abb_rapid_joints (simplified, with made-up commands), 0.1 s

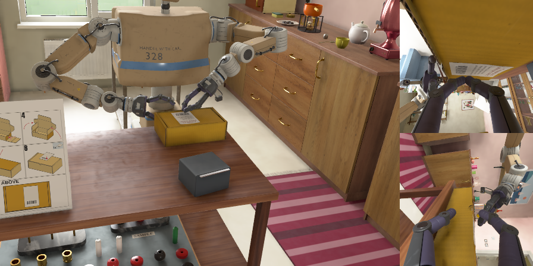R joints 42 56 -80 122 4 8 55, 350 -54 864, 32 94 -8, 15 4 99, 44, tips 0 -28 146, 0 32 147. L joints 99 29 -100 107 -32 3 1, 425 -15 899, 15 -75 -64, 98 19 0, 0, tips 0 5 145, 0 -7 146. Torso joints 389. Base. Camera 1762 -459 1497, -84 32 -44, 32 94 6
T_ROB_R: MoveAbsJ [42.2,55.9,-80.3,121.5,3.9,8.1,55.2], v10, fine, tool0;
T_ROB_R: g_MoveTo 43.8;
T_ROB_R: Set_thumb [0.0,-28.4,146.0];
T_ROB_R: Set_index [0.0,32.0,146.6];
T_ROB_L: MoveAbsJ [99.2,29.5,-99.9,106.6,-31.6,3.2,0.7], v10, fine, tool0;
T_ROB_L: g_MoveTo 0.0;
T_ROB_L: Set_thumb [0.0,4.7,145.0];
T_ROB_L: Set_index [0.0,-7.5,146.2];
Set_torso [389.1];
Set_base [0.0,0.0,0.0];

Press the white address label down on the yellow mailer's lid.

T_ROB_R: MoveAbsJ [43.3,60.9,-79.8,126.5,3.9,7.8,57.2], v200, fine, tool0;
T_ROB_R: g_MoveTo 40.9;
T_ROB_R: Set_thumb [0.0,-28.5,146.0];
T_ROB_R: Set_index [0.0,28.4,146.7];
T_ROB_L: MoveAbsJ [98.9,28.3,-100.6,96.3,-31.5,10.8,-4.2], v500, fine, tool0;
T_ROB_L: Set_thumb [0.0,3.9,143.9];
T_ROB_L: Set_index [0.0,-5.0,145.0];
